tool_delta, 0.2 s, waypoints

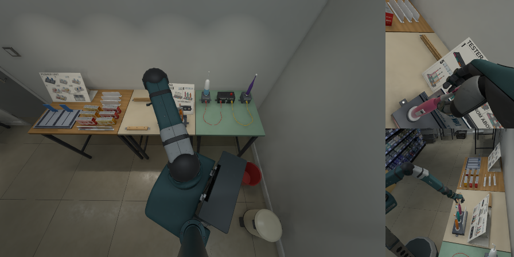R -286 814 742, -4 100 -2, -31 0 95, 26, tips 15 26 124, 24 68 125, 6 67 125. Base. Head -64 57. Camera 1055, 0 84 54, 100 0 0

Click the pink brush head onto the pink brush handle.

R498500500499503504499t500499500i500500500m500501500 B500500500
